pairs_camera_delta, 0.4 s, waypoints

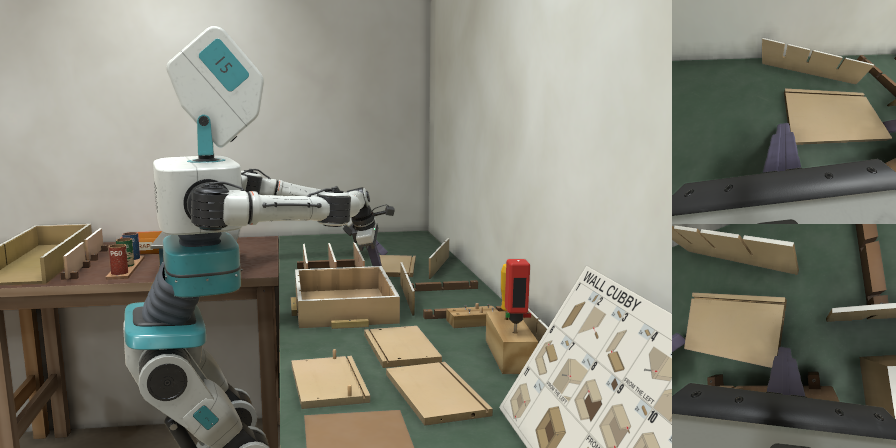R 136 150 2089, 28 87 41, -15 46 -88, 0. L 164 98 2329, 69 71 -16, -15 -8 -99, 0. Base. Camera 577, -2 -98 -20

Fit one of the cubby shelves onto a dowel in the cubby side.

R: position x=+0 y=-1 z=+4 rotation rx=+0.1 ry=+0.0 rz=-0.1 | L: position x=-1 y=+1 z=-3 rotation rx=+0.2 ry=+0.7 rz=-0.5 grip=+1 | base forward=+0 left=+0 turn_left=+0.0
